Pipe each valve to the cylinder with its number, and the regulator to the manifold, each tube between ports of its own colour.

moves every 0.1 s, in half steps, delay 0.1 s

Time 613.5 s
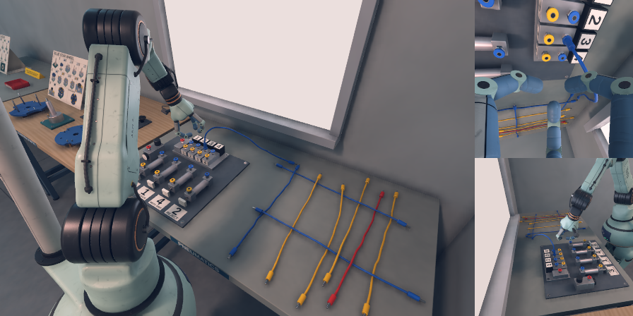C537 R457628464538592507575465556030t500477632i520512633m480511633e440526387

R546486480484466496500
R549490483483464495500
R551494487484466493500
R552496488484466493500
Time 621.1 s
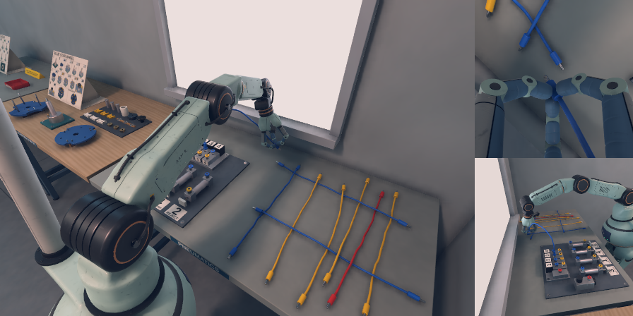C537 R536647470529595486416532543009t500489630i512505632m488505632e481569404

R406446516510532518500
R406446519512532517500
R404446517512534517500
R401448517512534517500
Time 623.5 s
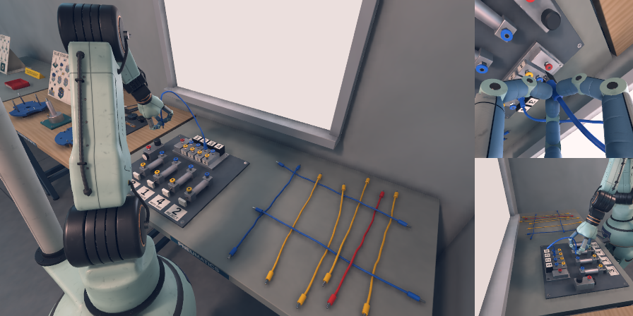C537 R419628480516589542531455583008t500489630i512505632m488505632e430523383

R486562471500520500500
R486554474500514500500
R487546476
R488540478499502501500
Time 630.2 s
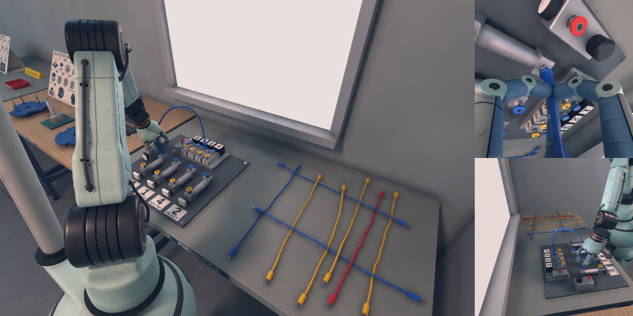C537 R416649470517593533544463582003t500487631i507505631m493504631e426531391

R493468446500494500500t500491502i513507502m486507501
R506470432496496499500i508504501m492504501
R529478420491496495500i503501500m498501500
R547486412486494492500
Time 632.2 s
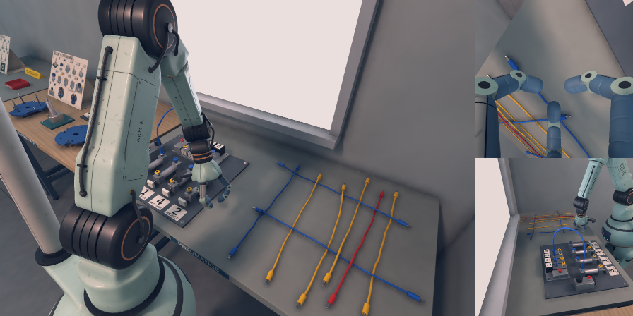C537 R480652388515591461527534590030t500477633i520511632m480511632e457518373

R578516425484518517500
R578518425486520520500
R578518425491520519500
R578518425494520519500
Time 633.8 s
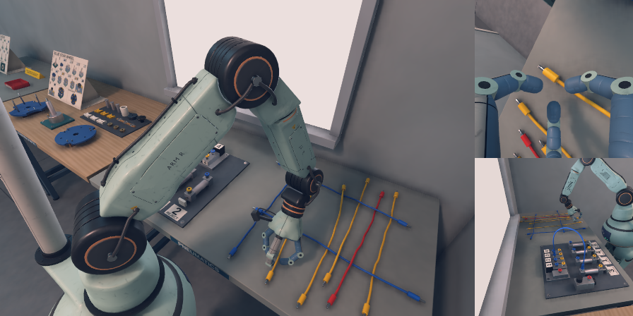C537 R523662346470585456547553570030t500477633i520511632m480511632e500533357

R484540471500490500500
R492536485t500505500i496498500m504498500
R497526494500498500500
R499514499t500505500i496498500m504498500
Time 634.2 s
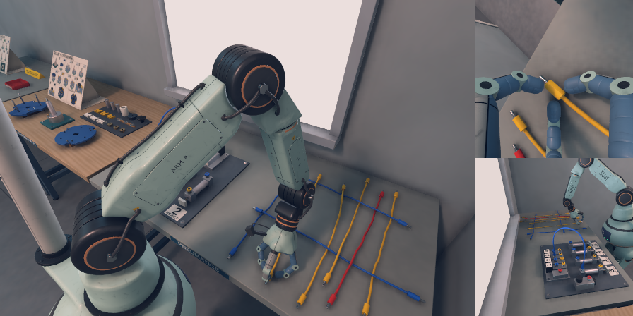C537 R520670340473585454543553573025t500479633i518510632m482510632e503537358

R499510499t500504500i496499501m504499501
R499510499t500499500i496499501
R499512499i496499501m504499501
Ri495499500m505499500
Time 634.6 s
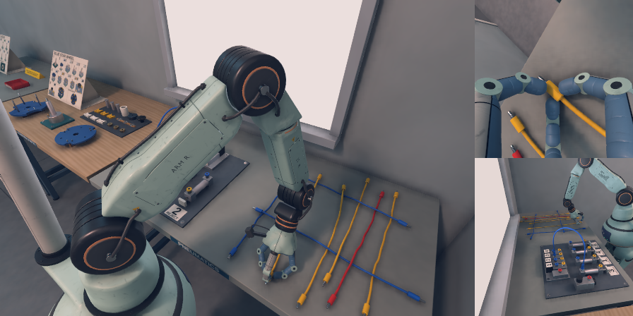C537 R520670340473585454543553573017t500481632i514506632m485506632e504537358

Ri495500500
R497508497t500501500i498501499m502502499
R497502497t500504498i496500497m505501497
R497494497m505500497
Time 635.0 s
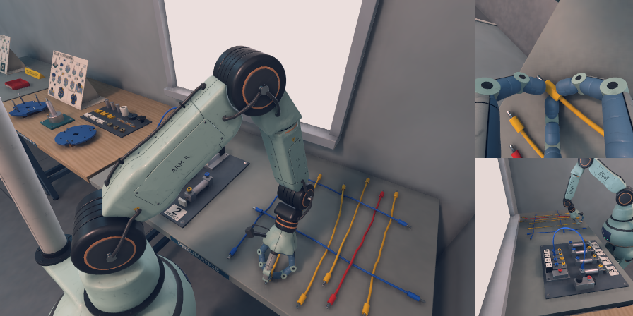C537 R520670341473585455543553573015t500481632i512505632m486505632e504537358

R499484499i496499498
R500474500i495499497m505499497
R500462500t500501500i494499497m506498497
R500456500i493498496m507498496
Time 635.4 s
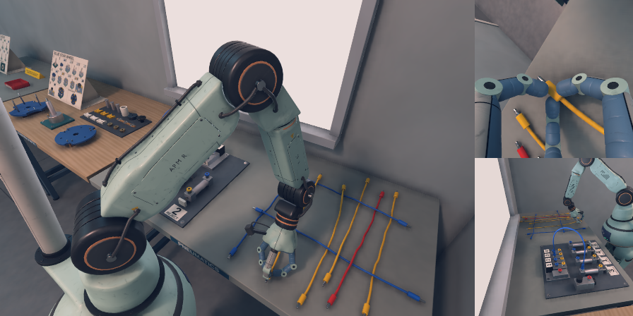C537 R520666340473585454543553573013t500484630i512505632m487506632e502535357

R500472500t500502500
R500490500t500502499i492497495m508498495
Rt500502499i491497495m509497495
Rt500502499i490497494m509497494
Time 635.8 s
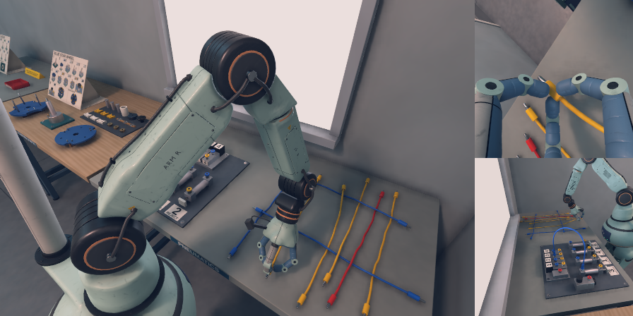C537 R520661340473585454543553573011t500485630i512505632m487505632e499531355

R500496506500502500500t500502499i489497493m510497493
R500466533500512500500m511497493
R500434561500524500500
R501420572500528500500
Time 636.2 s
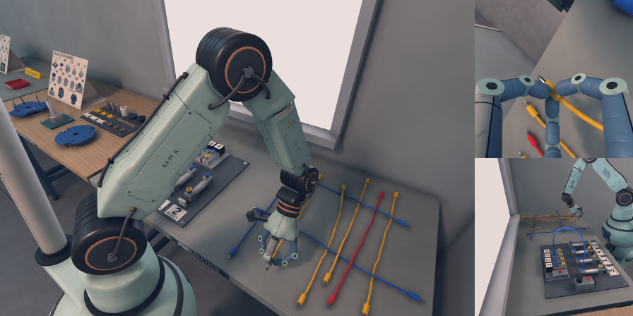C537 R520656345470585456547553570010t500487628i512504632m487505632e497530356

R501420575500528500500t500500501
R501420575500530500500i489497492
R501418575500530500500
R501420572501528501500
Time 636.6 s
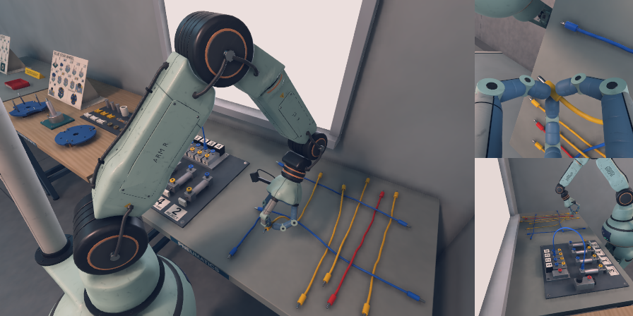C537 R519638362462585463562553558010t500487629i512504632m487505632e489524356

R499420574503528500500
R499420574508528491500i488498492m512497492
R498418572511530483500
R492420572511528480500
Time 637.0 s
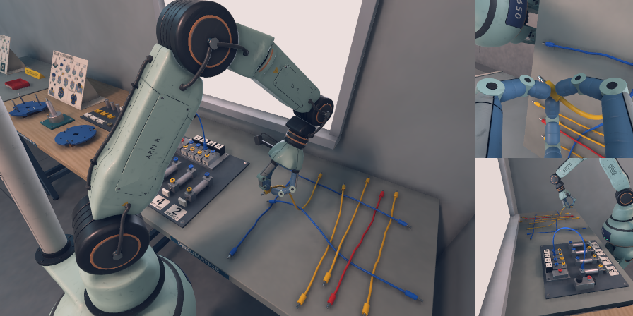C537 R519620378460588475575547546010t500487629i512504632m487505632e483520356

R487422575512528478500m512498492
R477430574511528477500
R463434578509528476500
R447444577509528476500t500500502
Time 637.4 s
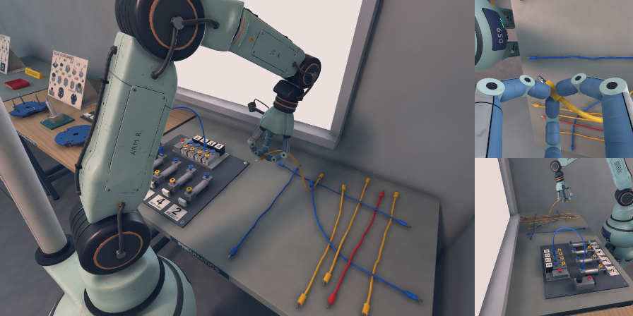C537 R516604395472595489590530531010t500487629i512504632m487505632e471513353

R433456574509528476500
R419470566506528476500
R408486557505528474500i487498491
R401500550503528476500
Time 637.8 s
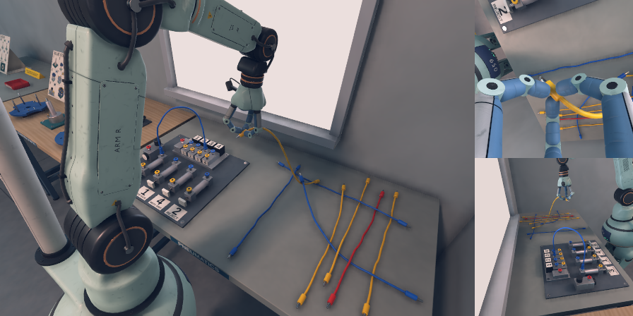C537 R500595411490599498599511512011t500486630i512505632m487505632e457507348

R399510543503528476500
R402516537501528476500m513498492
R401520533499526477500
R402522531499520477500
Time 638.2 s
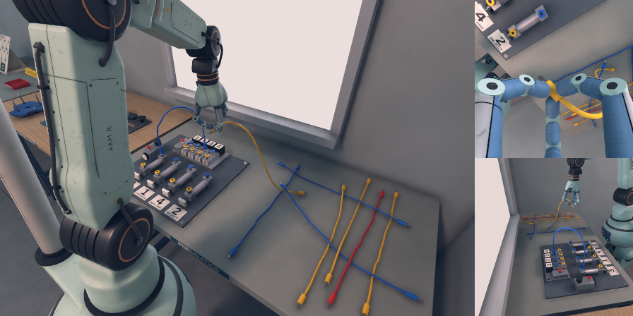C537 R479598420509600499599491491011t500486630i512505632m487506632e448505344

R401526533499512477500
R398532536496506477500
R401536536496502477500
R403540536496500477500
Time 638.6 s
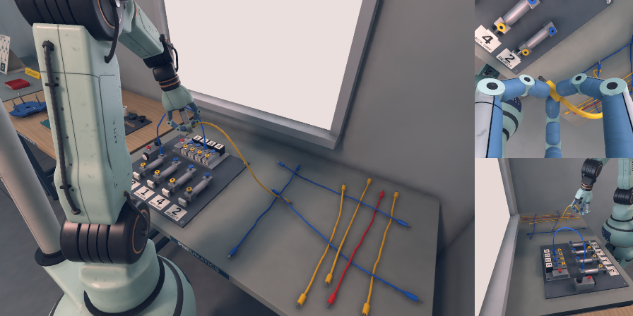C537 R457604427527596495595473484011t500486630i512505632m487506632e444506350

R403546536495500476500
R406552535496500475500m513498491
R408556537498500476500
R411562537498500476500
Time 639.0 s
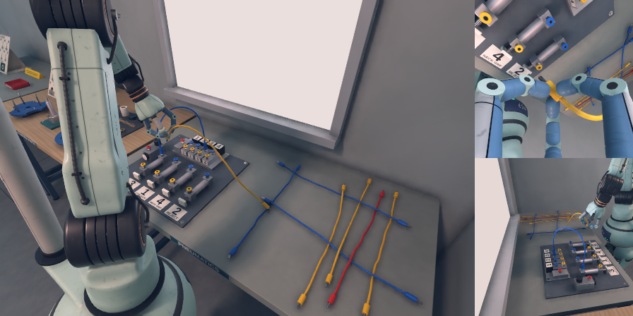C537 R437614435545589492588454485011t500486630i512505632m487506632e434512367

R419566536495500476500
R422570536495500476500
R426570535496500477500i487498491
R434564532498500479500
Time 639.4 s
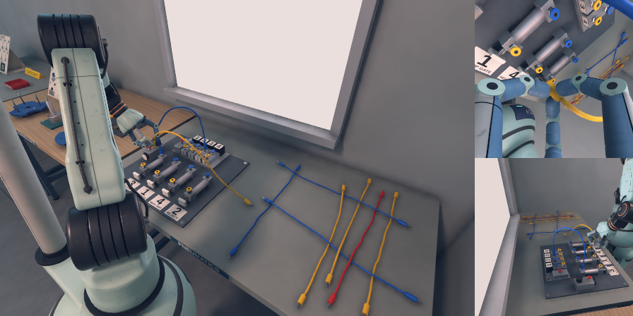C537 R419629443561579489578438487011t500486630i512505632m487506632e417527385

R446554526499500483500
R455546521498498487500t500500501
R461542518498498490500
R465538517
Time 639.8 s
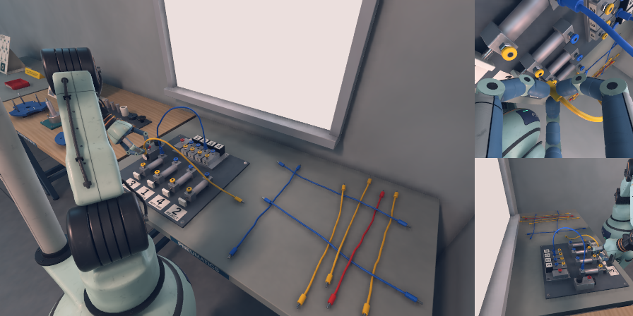C537 R407640448570570488569429489011t500486631i512505632m487506632e404545396

R469534515m513498492
R482520508
hold
hold
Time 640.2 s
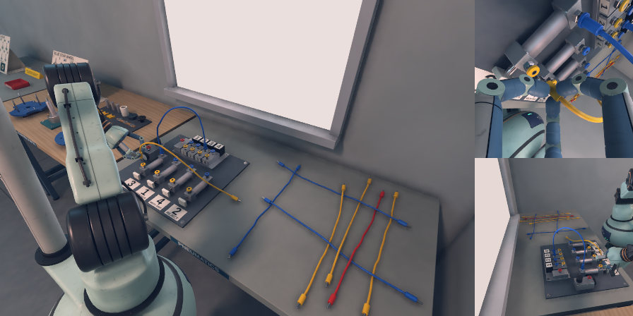C537 R402646451571569488568428489011t500486631i512505632m487506632e399554399

hold
hold
R501510499t500501499i485497489m515497490
R503520497t500502499i484497488m515497489
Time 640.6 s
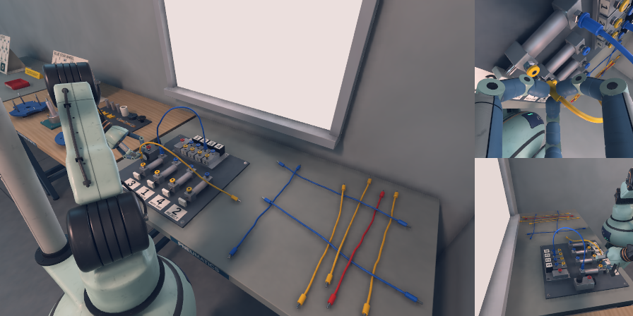C537 R402646451571570488569428489011t500486631i512505632m487506632e399554399

R504518496m516497489
R504510496
R504508496
R503506497
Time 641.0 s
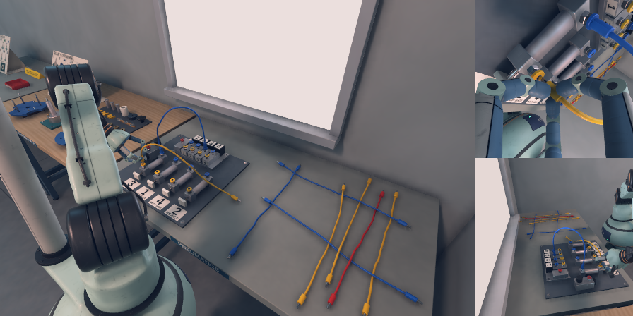C537 R403650450571570488569428489010t500487630i512505632m488506632e399555399

R501504499
R500506500t500500501
R497504500500500503500m515497489
R494504500502500507500
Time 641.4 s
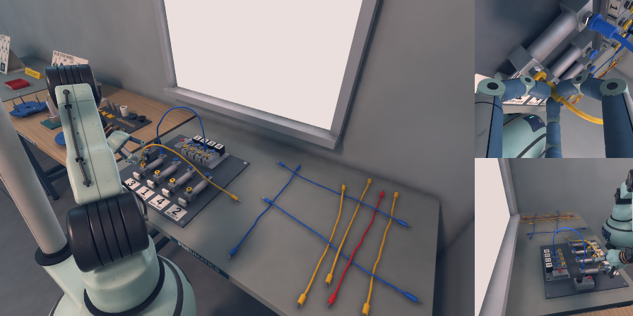C537 R403650450571570488569428488010t500487629i512506632m488506632e398555399

R494506500
R497508500
R497510500
R497512500
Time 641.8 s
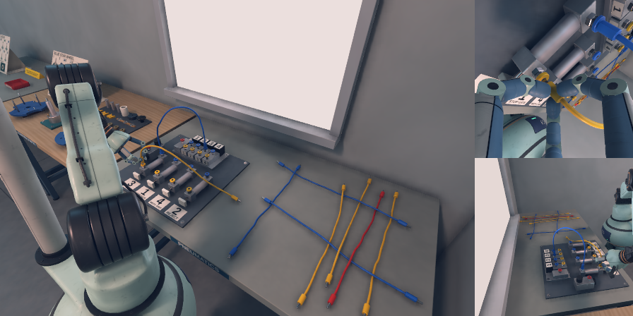C537 R402651449569572489571430488011t500487630i512506632m488507631e399555399

R499508501
Rt500503497i488494491m512493492
hold
hold
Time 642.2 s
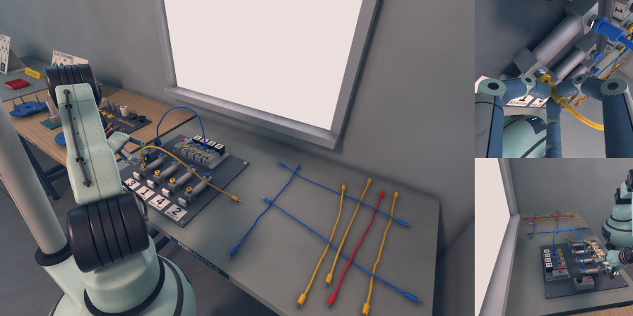C537 R402652450569572489571430488010t500488629i512506631m487506631e399555399

Rt500501500m513495492
hold
Ri488495492
Ri494497496m506498496
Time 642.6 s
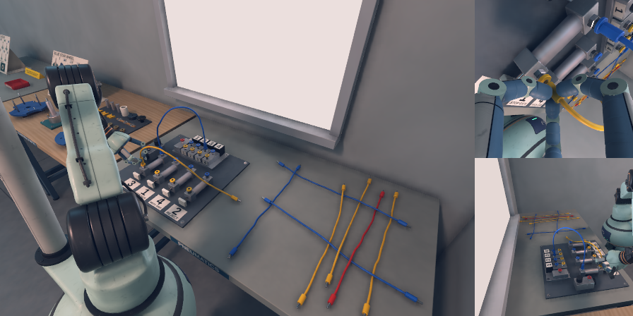C537 R402652450569572489571430488009t500489628i512505631m487506631e399555399

Rt500499500i500499500m500499500
Rt500497500i502501500m498501500
R500504500i503502500m497502500
hold
Rt500499500m499501500
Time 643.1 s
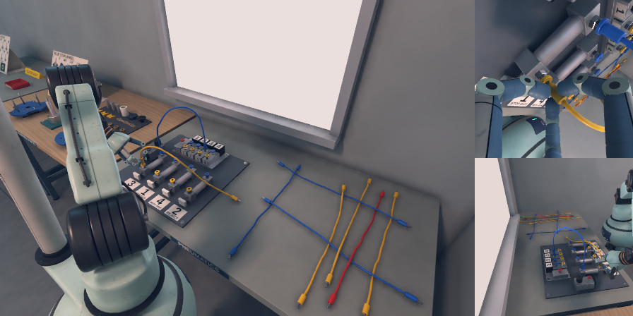C537 R402653450569572489571430488014t500487628i514506631m485506631e399556399

Rt500498502i502502501m499501501
Rt500496503m499501501
R503490500500500508500t500496503i502502501m499502501
R508472497502500524500t500499503i499501501m501501501
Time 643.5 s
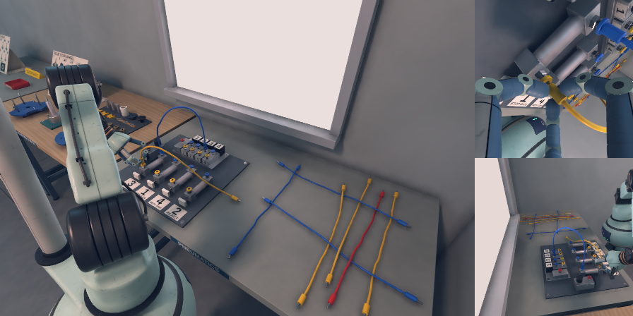C537 R402653450569572489571430488018t500484630i516508632m484508632e399556399

R511466497505500532500t500504502i496499501m504499501
R511474497505500532500
R507484498505500532500t500499500i495497500m505498500
R506494500505500532500t500499499i495497500m505497500
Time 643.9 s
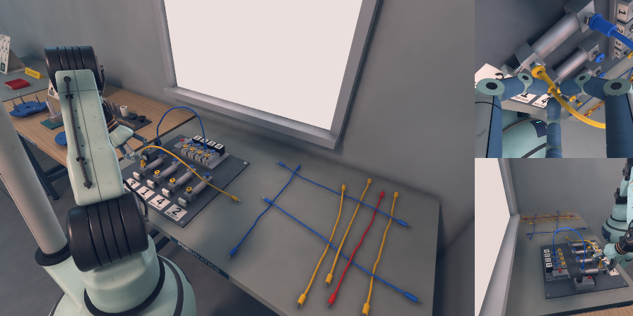C537 R403647449552585491584447486016t500484633i514508633m486508633e407543395

R506498500504502525500i495497500m505497500
R501500499502502513500i495497500m505497500
Ri495497499m505497499
Ri495497499m505497499
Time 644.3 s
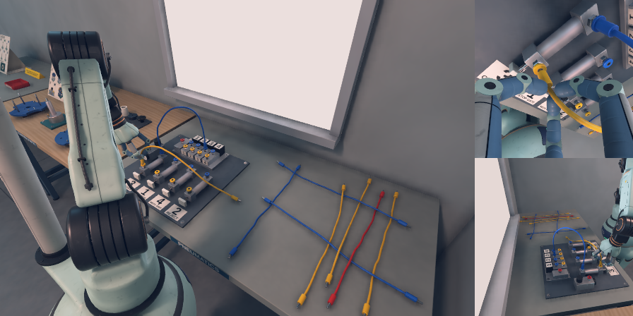C537 R404647449537593494591463484008t500483633i508505633m491505633e413536392

R497504503t500501499i498499498m502499498
R492506503t500504498i494497495m506498495
R492508503t500505500i498500499m502500499
R496512502t500505501i499501500m501501500
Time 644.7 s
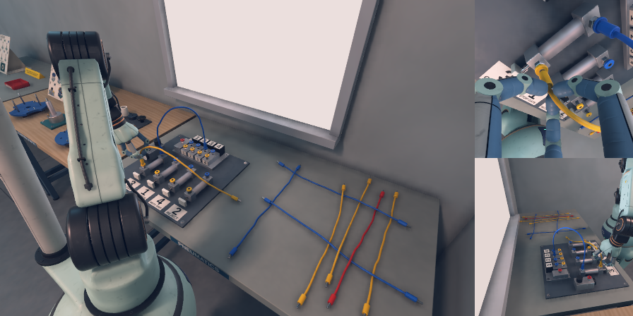C537 R403647449536593494592463484006t500484632i508503632m492503632e413536393

R499516499t500504501
R500518500t500504501
R500520500t500499501i500499500m500499500
R503524500t500502499i495496497m505496497
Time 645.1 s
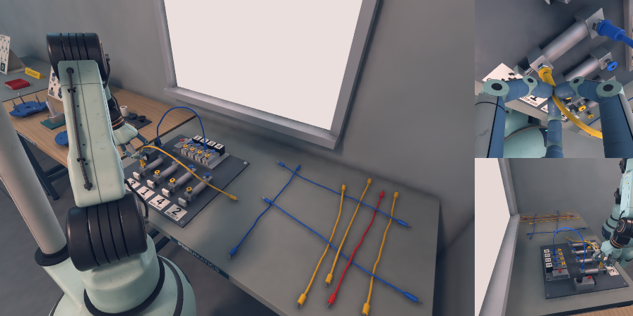C537 R402648449536593494592463484004t500490631i508506632m492506632e413537393

R504528498t500505497i490493493m509493493
R504528498t500506497i488491491m512491492
R504524498
hold
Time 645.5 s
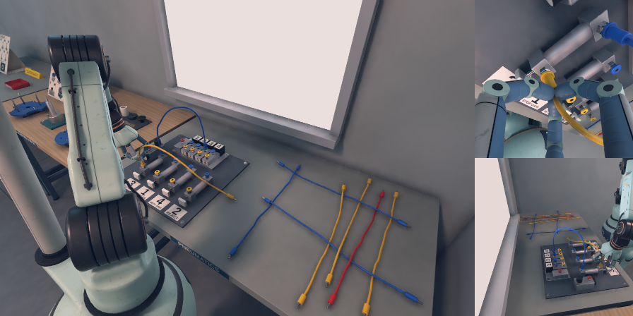C537 R402650450536593494592463484002t500492628i507506631m493506630e412538394

hold
hold
hold
R503506500i489492493m511492494
